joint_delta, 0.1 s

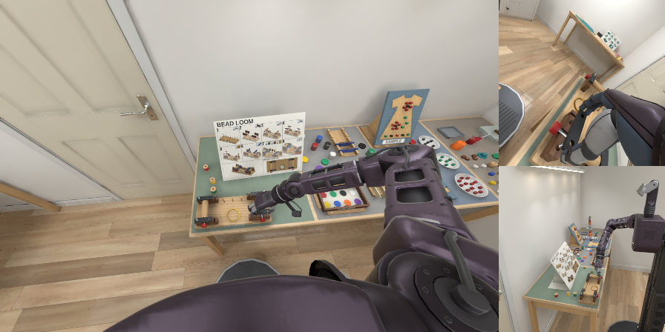R joints 69 48 -121 106 89 -16 -41, 344 -94 105, 0 3 -100, 5 100 3, 66, tips 13 0 105, 20 79 105, 5 79 105, -9 36 47, -18 35 43. Torso joints 837. Base. Head -8 55. Camera 122 -13 747, 57 -8 -82, -14 -99 0

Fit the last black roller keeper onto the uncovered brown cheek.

R500496496500477501518486t500513500i500495501m500493500r500500500l500500500 B500500500 E499500
